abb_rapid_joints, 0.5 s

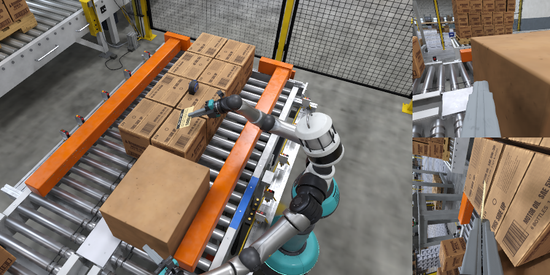R joints 80 11 -34 81 -147 85 110, 632 -34 1115, 83 24 -50, -46 -18 -87, 0. L joints 40 51 31 49 -93 73 -65, 522 559 978, 95 -29 -12, -29 -96 5, 0. Torso joints 119. Camera 115 872 2165, 28 -59 -76, -90 -43 0
T_ROB_R: MoveAbsJ [80.1,11.3,-34.5,81.0,-147.4,85.3,110.2], vmax, fine, tool0;
T_ROB_R: g_MoveTo 0.0;
T_ROB_L: MoveAbsJ [39.8,50.5,30.8,49.5,-92.7,73.2,-64.7], vmax, fine, tool0;
T_ROB_L: g_MoveTo 0.0;
Set_torso [118.6];

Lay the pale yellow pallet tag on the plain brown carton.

T_ROB_R: MoveAbsJ [88.7,-2.5,-41.7,71.2,-144.0,90.6,117.6], vmax, fine, tool0;
T_ROB_R: g_MoveTo 0.4;
T_ROB_L: MoveAbsJ [40.5,49.8,30.0,49.2,-93.4,71.5,-64.6], vmax, fine, tool0;
T_ROB_L: g_MoveTo 0.5;
